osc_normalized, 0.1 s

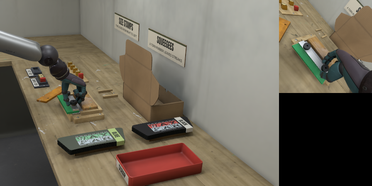R 614 -64 64, -2 -1 -100, 82 57 -2, 29, tips 15 25 124, 24 69 126, 6 69 125, -10 40 66, -21 39 60. Base. Camera 676 -1388 631, 14 92 -37, 99 -14 4

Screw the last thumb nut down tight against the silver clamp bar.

[0.001, -0.002, 0.002, 0.003, -0.001, 0.334, 0.39, 0.000, 0.000, 0.000, 0.000, 0.000, 0.000, 0.000, 0.000, 0.000, 0.000, 0.000, 0.000, 0.000, 0.000, 0.000, 0.000, 0.000, 0.000]
